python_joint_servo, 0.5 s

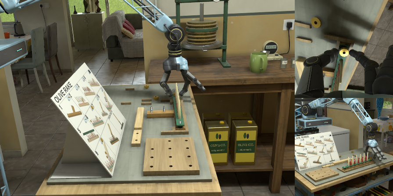R joints -18 65 -8 68 10 47 -3, 874 197 71, 1 0 -100, 98 18 1, 31, tips 0 -28 176, 30 125 157, 0 26 178, -30 124 157. Torso joints 676. Base. Camera 835 -1228 565, -6 94 -34, 100 5 -5
arm.servo_j([-0.311, 1.132, -0.136, 1.194, 0.168, 0.819, -0.048])
arm.gripper.move(0.031)
arm.move_thumb(0.000, -0.028, 0.176)
arm.move_index(0.030, 0.125, 0.157)
arm.move_middle(0.000, 0.026, 0.178)
arm.move_ring(-0.030, 0.124, 0.157)
torso.move(0.676)
base.move(0.000, 0.000, 0.000)

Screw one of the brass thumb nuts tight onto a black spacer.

arm.servo_j([-0.258, 1.128, -0.040, 1.194, 0.049, 0.813, -0.401])
arm.gripper.move(0.027)
arm.move_thumb(0.000, -0.026, 0.176)
arm.move_index(0.030, 0.125, 0.156)
arm.move_middle(0.000, 0.024, 0.178)
